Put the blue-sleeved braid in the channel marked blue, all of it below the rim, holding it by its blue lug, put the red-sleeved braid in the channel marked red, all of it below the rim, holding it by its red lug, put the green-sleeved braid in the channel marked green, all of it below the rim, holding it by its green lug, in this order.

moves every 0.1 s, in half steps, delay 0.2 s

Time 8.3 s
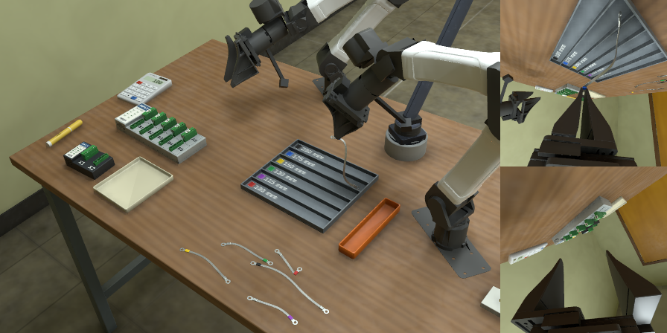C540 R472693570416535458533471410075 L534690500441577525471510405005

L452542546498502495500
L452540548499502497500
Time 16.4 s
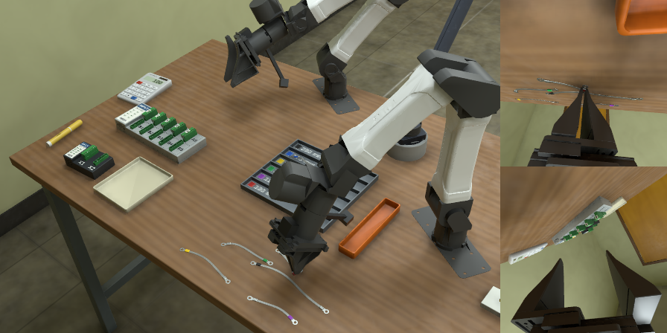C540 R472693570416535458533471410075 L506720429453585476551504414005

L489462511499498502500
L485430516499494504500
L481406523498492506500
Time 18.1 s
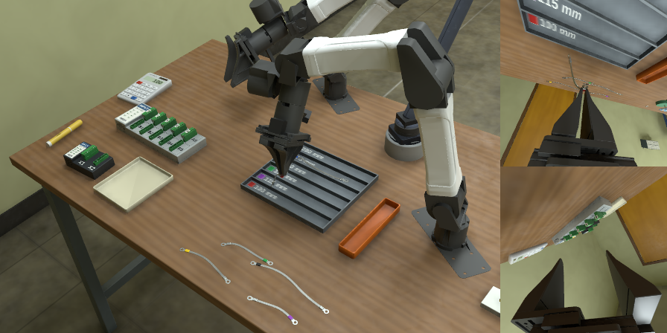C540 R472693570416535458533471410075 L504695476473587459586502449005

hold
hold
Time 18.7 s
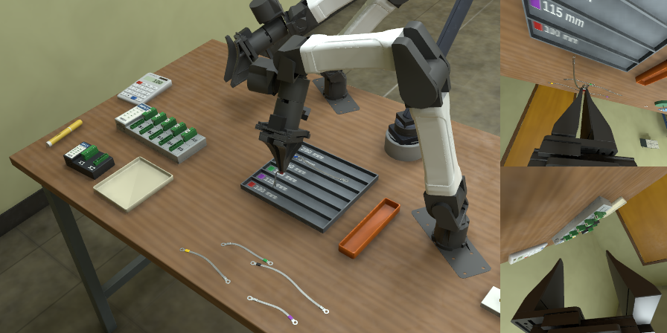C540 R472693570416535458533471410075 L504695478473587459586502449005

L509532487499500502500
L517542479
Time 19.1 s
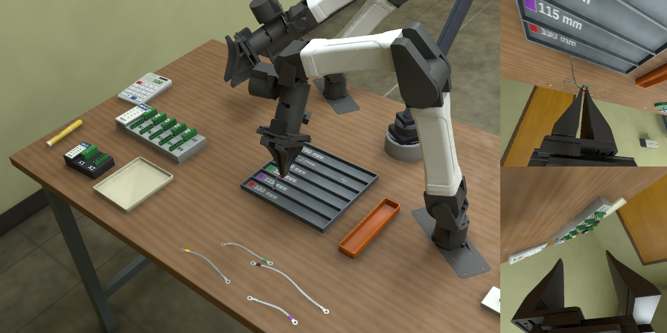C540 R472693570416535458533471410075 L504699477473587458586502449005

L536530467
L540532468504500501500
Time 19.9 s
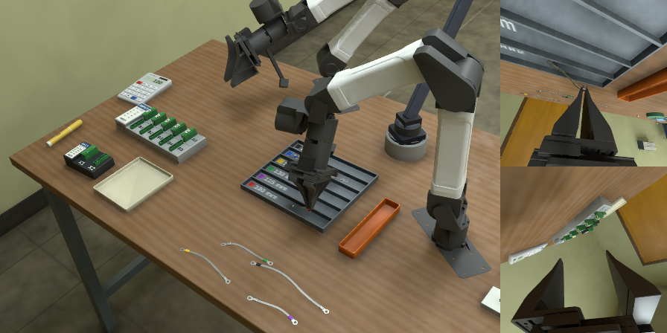C540 R472693570416535458533471410075 L517713465474587458586502450005

hold
hold
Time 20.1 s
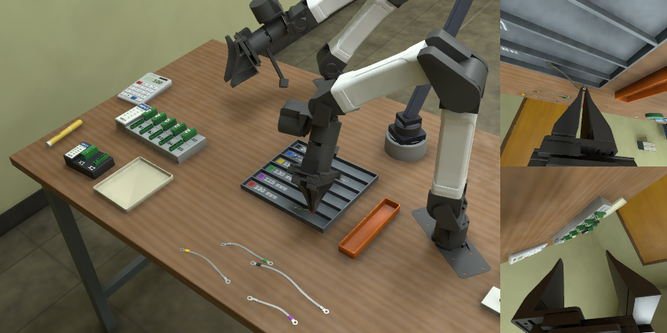C540 R472693570416535458533471410075 L518713464474587458586502450005

hold
L504516500503500497500
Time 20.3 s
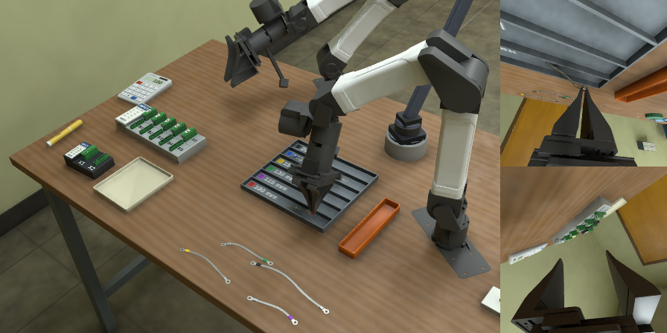C540 R472693570416535458533471410075 L519713464474587458586502450005

L510534497502500494500
L508540497
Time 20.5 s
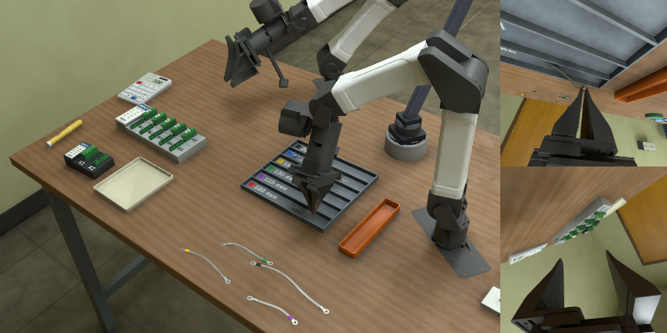C540 R472693570416535458533471410075 L519713464474587458586502450005

L504536500
L504530501
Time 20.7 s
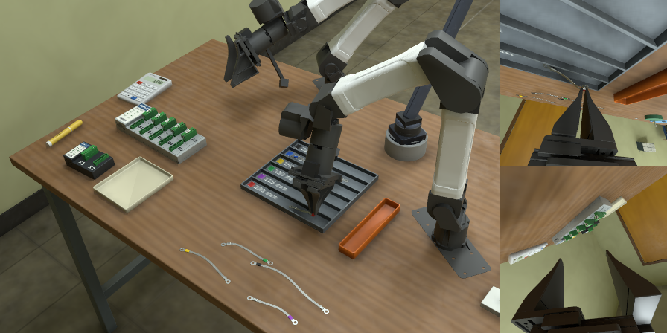C540 R472693570416535458533471410075 L519716464475587458587501450005

L504524500
L504518500
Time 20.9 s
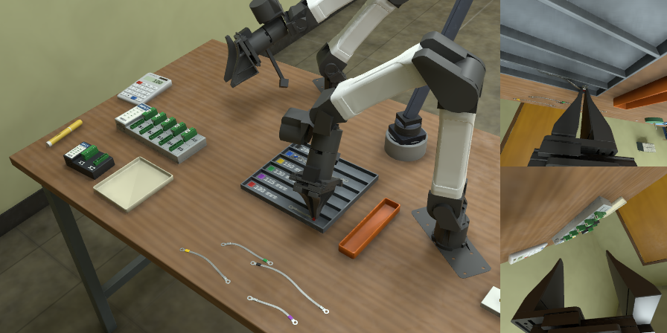C540 R472693570416535458533471410075 L519718464475587458587501450005

hold
hold
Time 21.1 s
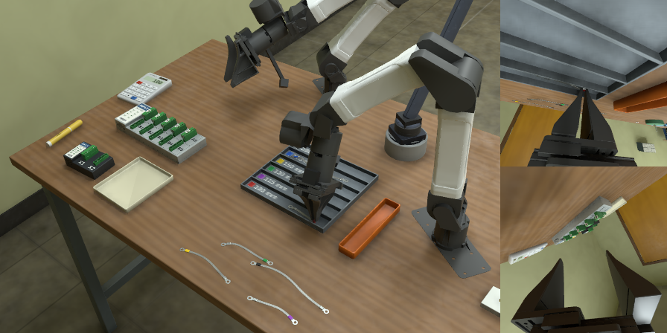C540 R472693570416535458533471410075 L519720464475587458587501450005

L504514500501500496510
hold
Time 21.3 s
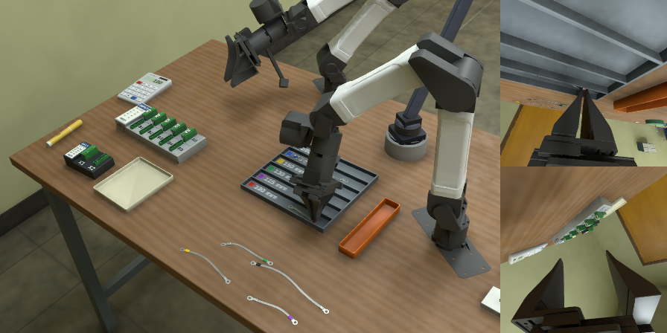C540 R472693570416535458533471410075 L519720464475587458586501450005

hold
hold
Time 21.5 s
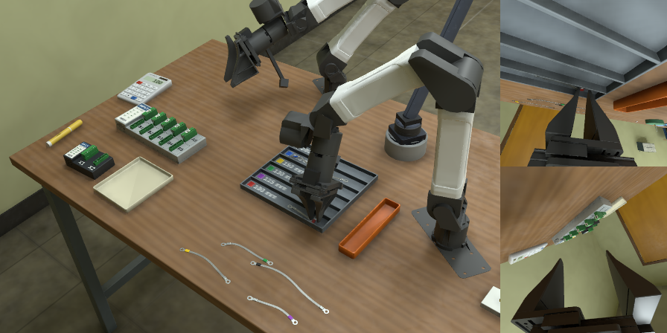C540 R472693570416535458533471410075 L520720464475587458587501450015

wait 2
L501486509502500501500
L498458512503506503500
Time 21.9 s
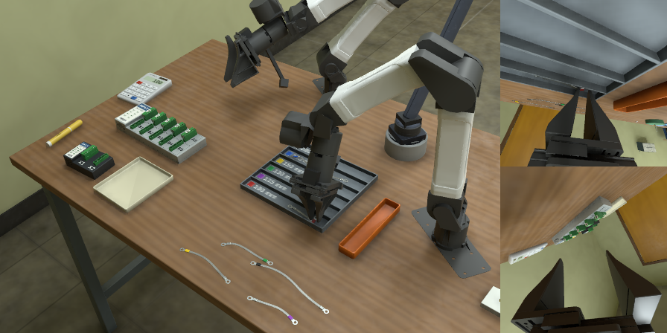C540 R472693570416535458533471410075 L520720464475587458587501450015

L483430504505530508500
L464416493506558511500
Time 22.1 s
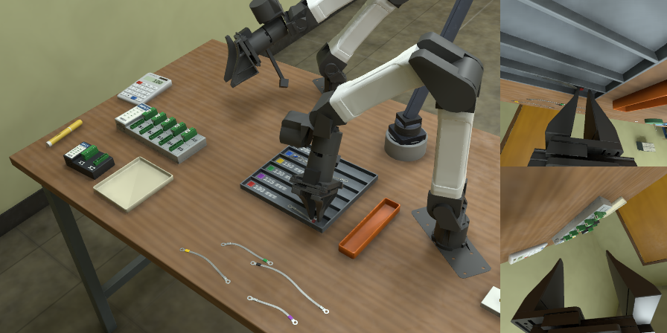C540 R472693570416535458533471410075 L520719464476587458586500450015

L456436475505576510500
L452470458501582509500
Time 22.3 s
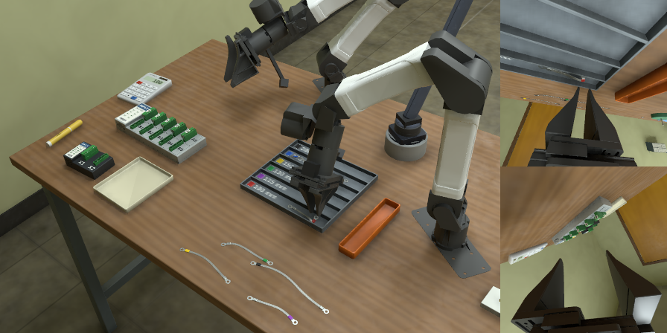C540 R472693570416535458533471410075 L519713463469587462579501439015

L453494454501584509500
L455506455499586508500
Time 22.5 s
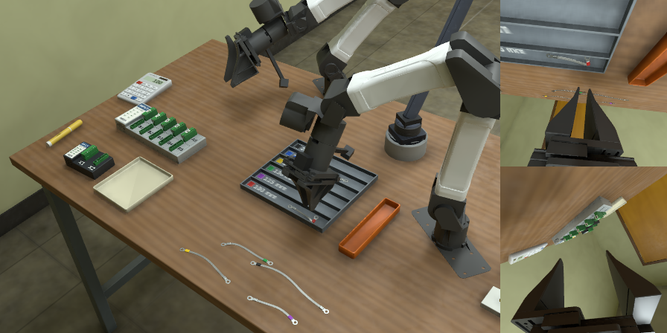C540 R472693570416535458533471410075 L514707460458587473560504420015

L450508457500586511500
L444508455500586511500
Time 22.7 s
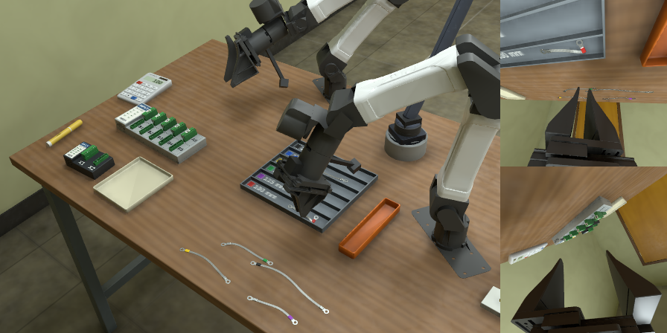C540 R472693570416535458533471410075 L510707456451586486535505407015

L447514454500584506500
L454520452501582503500
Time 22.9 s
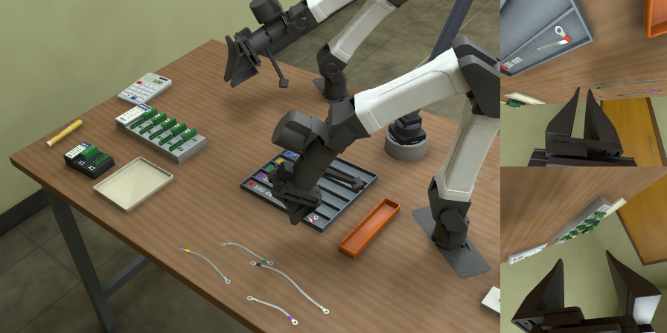C540 R472693570416535458533471410075 L505708452445584501507505400015

L454514452502574505500
L455510455502564507500
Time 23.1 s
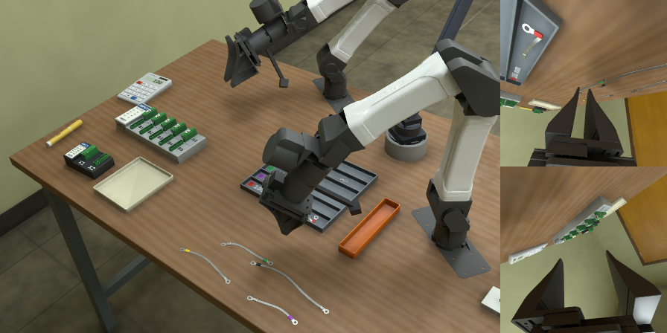C540 R472693570416535458533471410075 L501710447448584516478505403015

L462508464502546505500
L477508476504528501500
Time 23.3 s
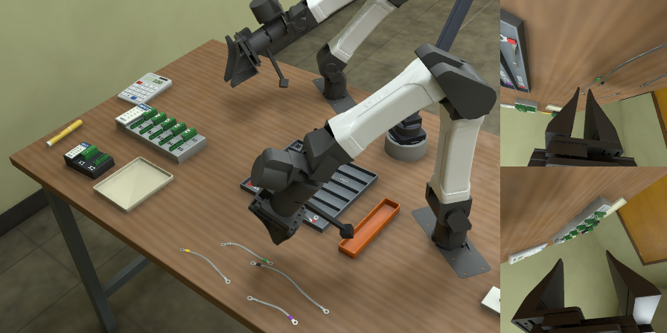C540 R472693570416535458533471410075 L497711442452583529455504411015

L490506488503514499500
hold
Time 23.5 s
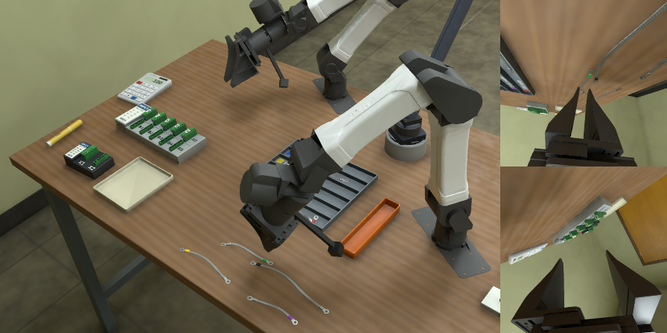C540 R472693570416535458533471410075 L493712439454582535443503418015

hold
hold
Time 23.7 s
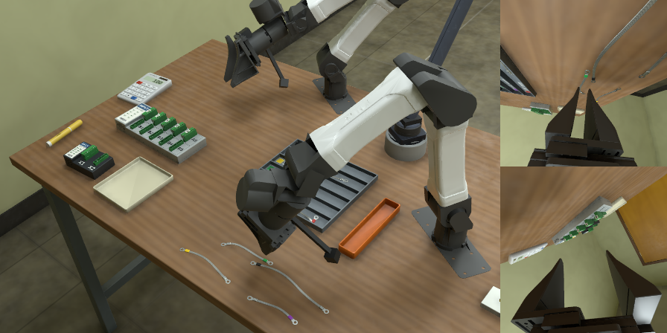C540 R472693570416535458533471410075 L493712438456582537440503420015

hold
L498516506499500497500
L498532510498498495500
L496540509
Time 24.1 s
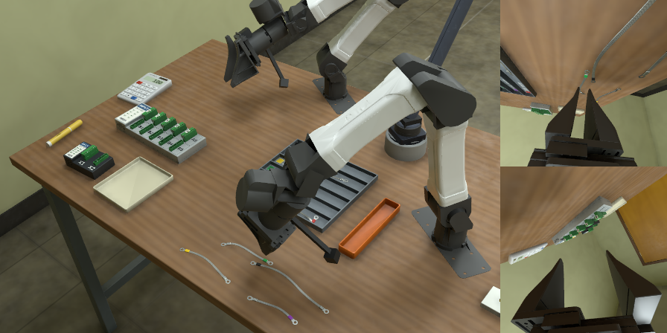C540 R472693570416535458533471410075 L493712438456582537439503420015

L498542510
L499538508
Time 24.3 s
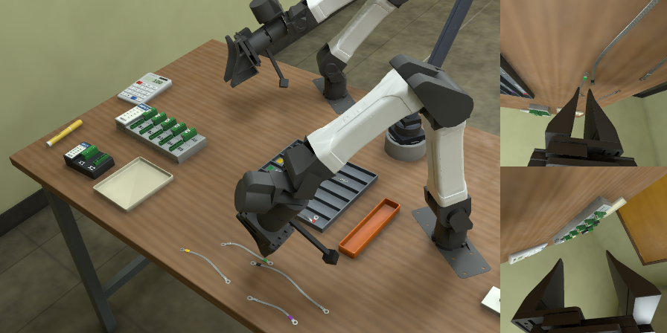C540 R472693570416535458533471410075 L492715439456582536440503420015

L502534505
L501528503
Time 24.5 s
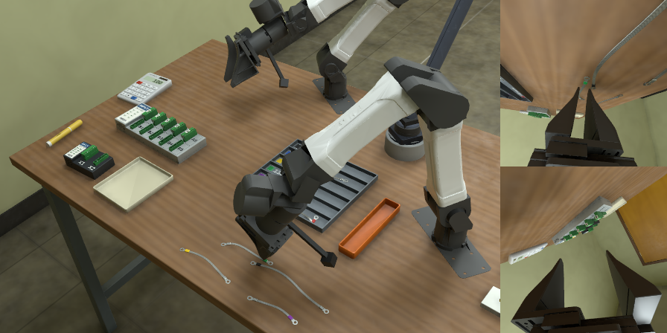C540 R472693570416535458533471410075 L491718440456582536440503420015

L502522501
L502518501
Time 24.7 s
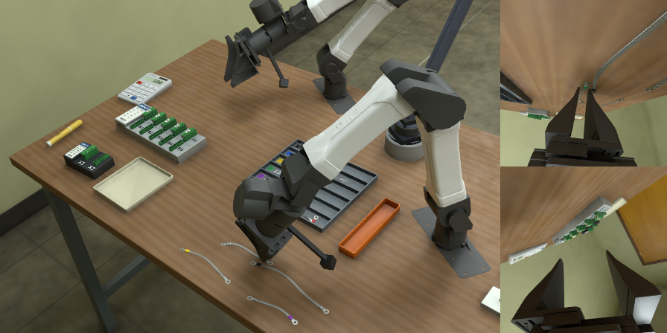C540 R472693570416535458533471410075 L491720440456582536440503420015

L502518501499498497485
hold
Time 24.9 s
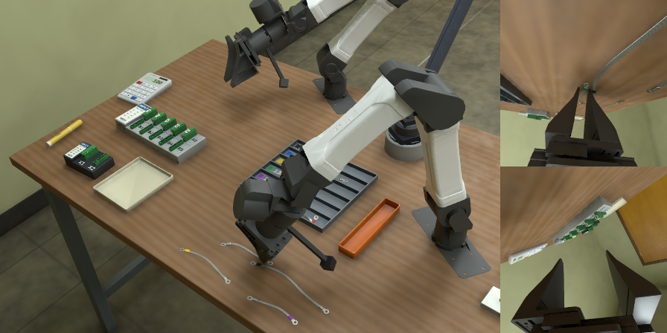C540 R472693570416535458533471410075 L491720440456582536440503420015

hold
hold
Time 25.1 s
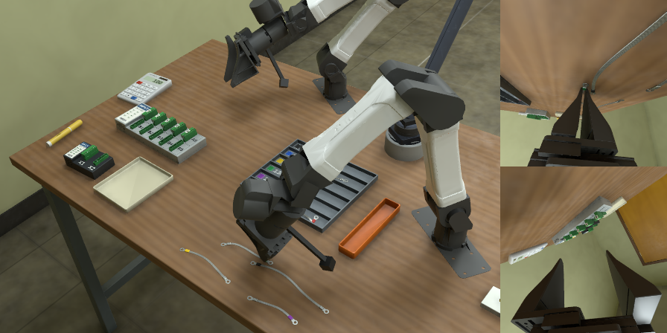C540 R472693570416535458533471410075 L491720440456582536440503420005

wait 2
L499490504498498499500
L489462506497498501500
L480430512496498499500
L471404515494500498500
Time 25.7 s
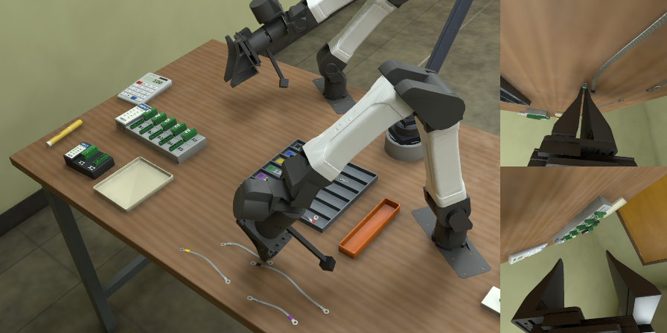C540 R472693570416535458533471410075 L491720440456582536440502420005

L465388519490500494500
L467388526487500489500
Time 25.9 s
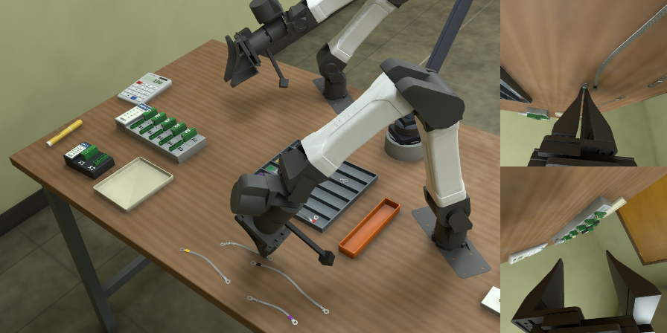C540 R472693570416535458533471410075 L490716441458584535441504420005

L479400543488500482500
L496420565488500480500
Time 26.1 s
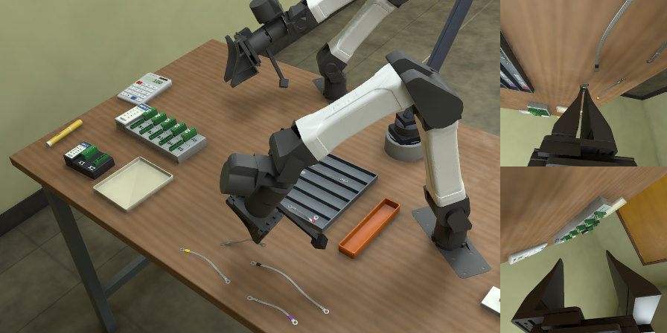C540 R472693570416535458533471410075 L487706443459585533440503420005

L526450587490502481500
L546472603492502486500
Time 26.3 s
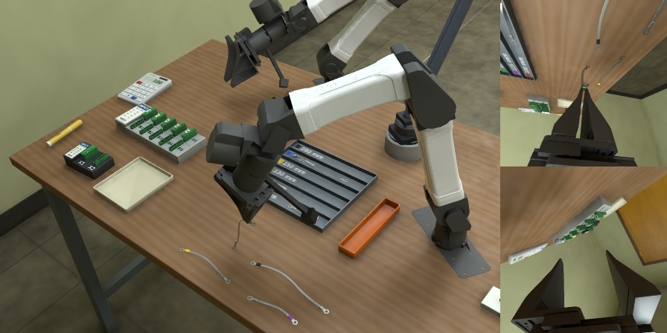C540 R472693570416535458533471410075 L483694446462588530440501420005

L549488611496502494500
L545486612
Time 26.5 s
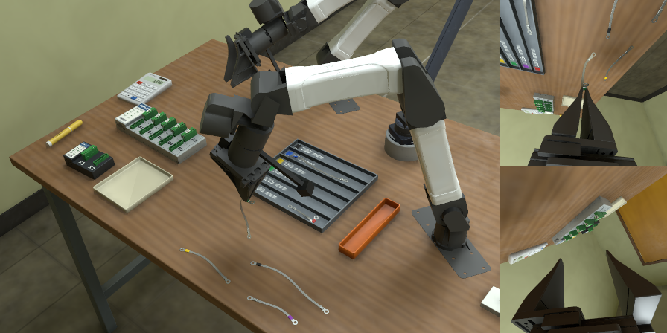C540 R472693570416535458533471410075 L485688455467590527439502421005

L547486612500500506500
L547490612500500506500
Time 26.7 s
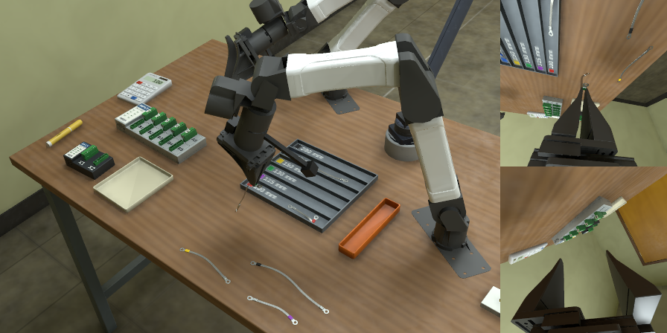C540 R472693570416535458533471410075 L489689466471592527438503421005

L546500610499500502500
L540506608498500499500
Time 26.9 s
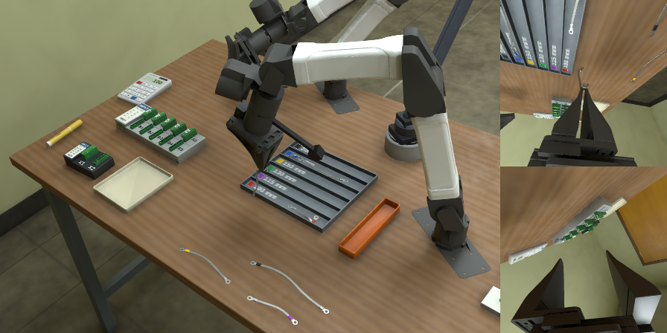C540 R472693570416535458533471410075 L493688477471592527438503422005

L533502592
L524500578499500502500
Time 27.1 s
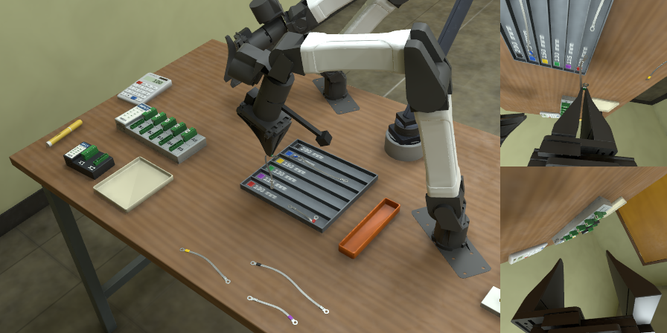C540 R472693570416535458533471410075 L498688488471592527437503422005

L513498556
L508502535499498502500
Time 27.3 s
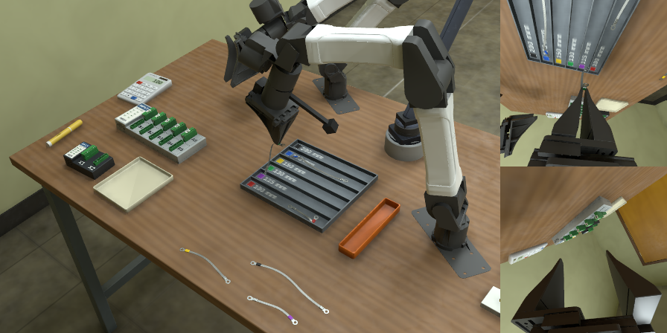C540 R472693570416535458533471410075 L502688497471592527437503422005

L501502520
hold
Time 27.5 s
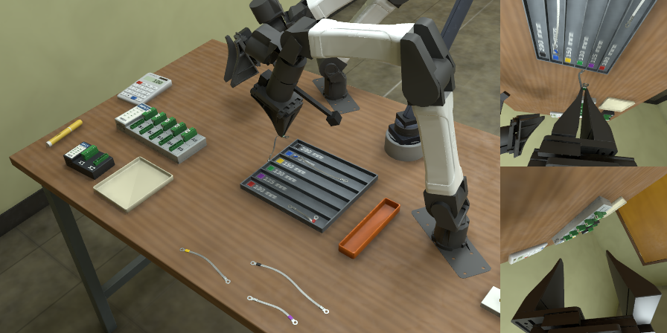C540 R472693570416535458533471410075 L505688503471592527437503423005

hold
hold
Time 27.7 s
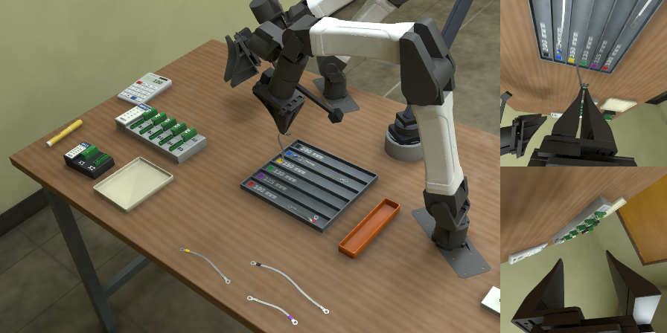C540 R472693570416535458533471410075 L506688505471592527437503422005

hold
hold
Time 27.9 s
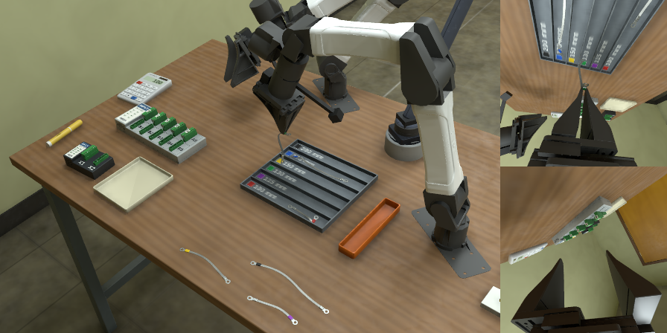C540 R472693570416535458533471410075 L506688505471592527437503422005

hold
hold
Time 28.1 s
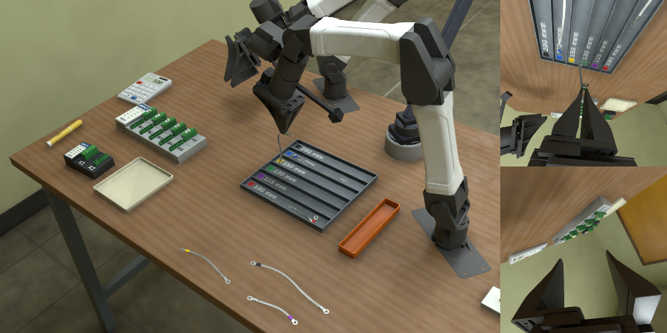C540 R472693570416535458533471410075 L506688505471592527437503422005

hold
hold
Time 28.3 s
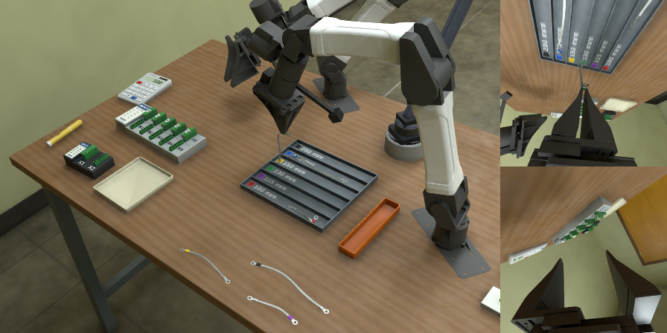C540 R472693570416535458533471410075 L506688505471592527437503422005

hold
L496508499
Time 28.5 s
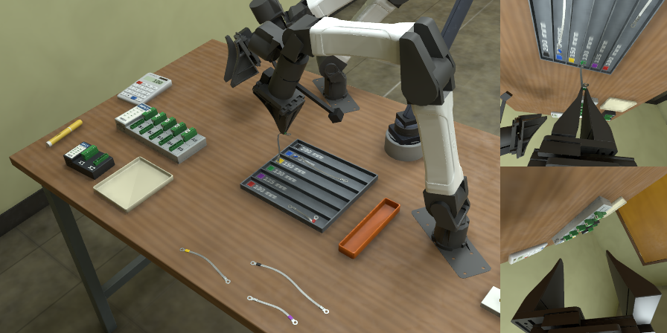C540 R472693570416535458533471410075 L506688505471592527437503422005

L503518493501498503500
L512534485503500503500
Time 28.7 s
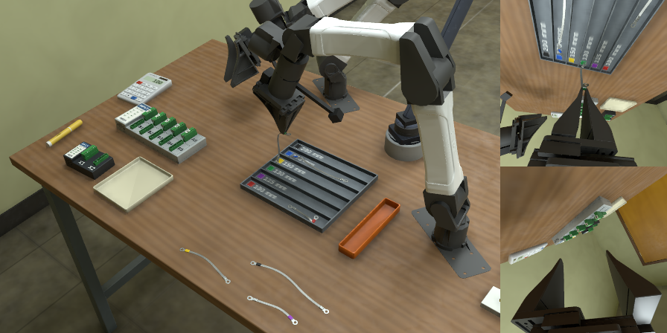C540 R472693570416535458533471410075 L506688505471592527437503422005

L524544477505500504500
L529540468508500507500
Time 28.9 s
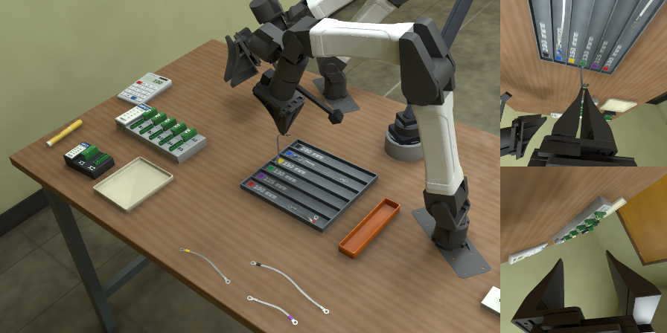C540 R472693570416535458533471410075 L505689504471592527437503422005

L533536464511500511500
L536534462510502512500
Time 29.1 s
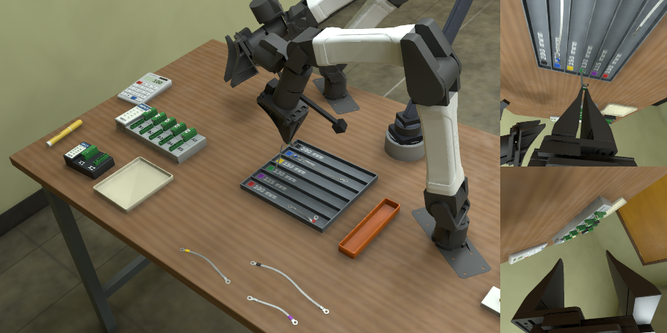C540 R472693570416535458533471410075 L508695502471592528437504422005

L538538463511502511500
L540540462511502511500
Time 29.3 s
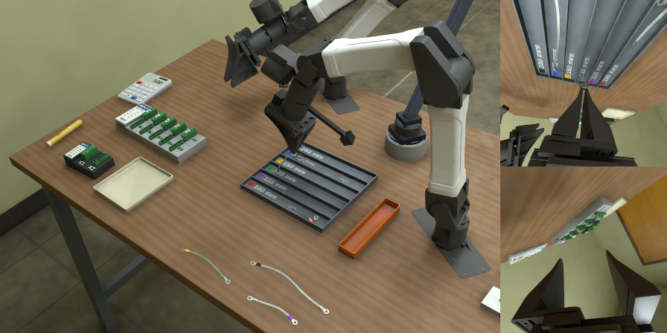C540 R472693570416535458533471410075 L511699499469590530438504422005

L541542460511500511500
L540536462509502510500
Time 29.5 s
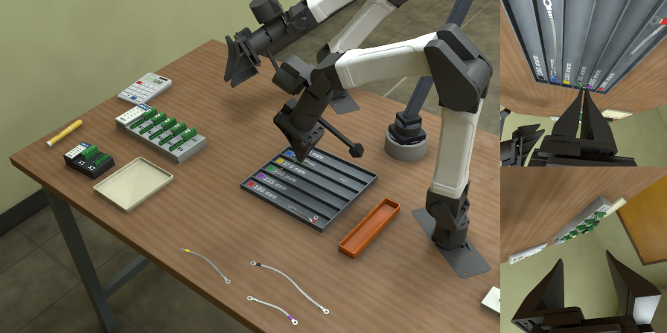C540 R472693570416535458533471410075 L515703495466588532437504422005

L538530463508502507500
L528520472
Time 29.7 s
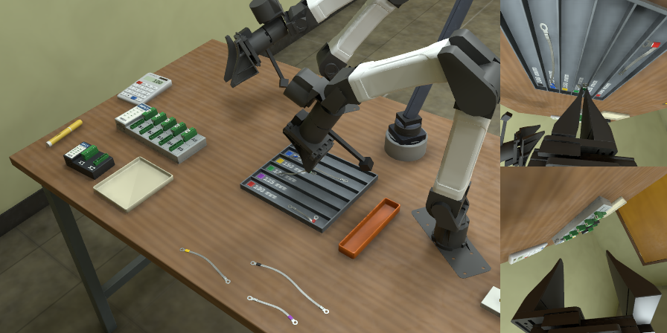C540 R472693570416535458533471410075 L519707491463586534438505422005

L518514481
L509506493503502503500
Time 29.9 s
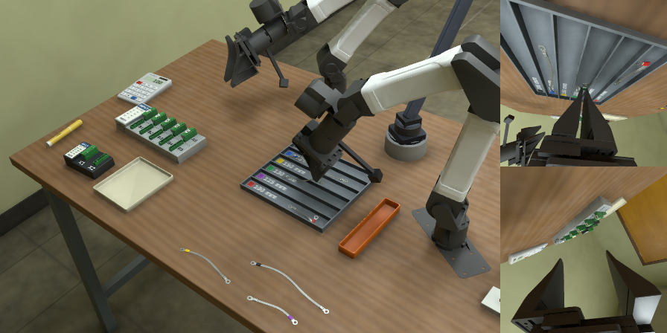C540 R472693570416535458533471410075 L523710487462585536437505422005

hold
L500498500
